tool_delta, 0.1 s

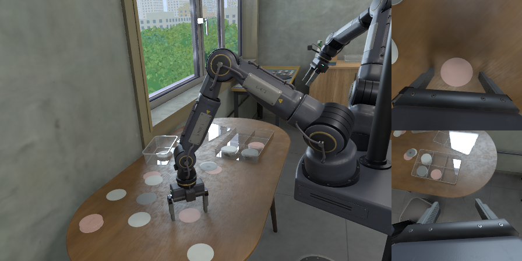R 551 334 1435, -50 86 9, 18 0 98, 88. L -62 636 820, 0 100 0, 95 0 30, 109. Base. Camera 1398, -2 37 93, 100 6 0

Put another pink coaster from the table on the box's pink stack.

R500500500 L500500503500500499469
